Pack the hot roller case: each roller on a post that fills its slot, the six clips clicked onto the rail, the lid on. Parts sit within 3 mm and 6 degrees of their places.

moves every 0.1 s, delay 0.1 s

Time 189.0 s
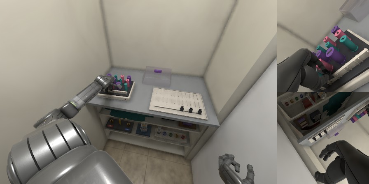C541 R596620285578500563443542571037t515520624i523573626m507573625r490540566l479539560e548631170 L447634421483595527483524405002t515465623i516440625m507455562r490458556l478459551e414596316 E544541

L502503500494499498500
L496503501495500491500
L493501502495500486500
L494501502497499488500e494494499
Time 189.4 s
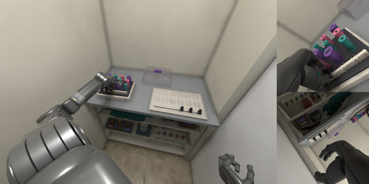C541 R596620285578500563443541571037t515520624i523573626m507573625r490540566l479539560e548631170 L447635422491598520485518403002t514465623i516440625m507455562r490458556l478459551e414594317 E544541

Le497496500
L501499500500500498500
hold
hold
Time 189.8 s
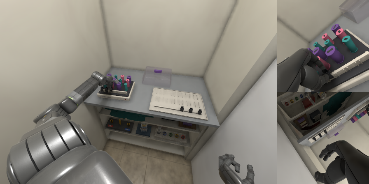C541 R596620285578500563443541571037t515520624i523573626m507573625r490540566l479539560e548631170 L446636422497598518487518403002t515465623i516440625m507455562r490458556l478459551e413593317 E544541

L501499500500500501500
hold
hold
L498504500499500495500t504477491i504522490m500500501r500499500
